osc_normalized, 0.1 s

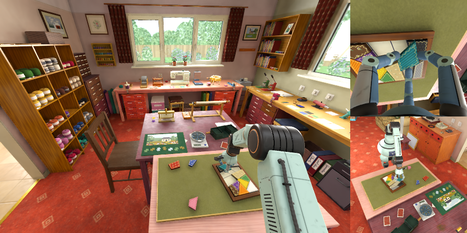R 595 -191 84, 15 -4 -99, 90 -41 15, 42, tips 0 -29 147, 25 15 146, -25 14 146. Base. Head -6 30. Camera 58 201 794, 86 -9 -50, -10 -99 0

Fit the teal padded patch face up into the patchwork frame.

[0.012, -0.079, -0.031, 0.015, 0.061, 0.036, 0.61, 0.000, 0.000, 0.000, 0.000, 0.000, 0.000, 0.000, 0.000, 0.000, 0.000, 0.000, 0.000, 0.000, 0.000]
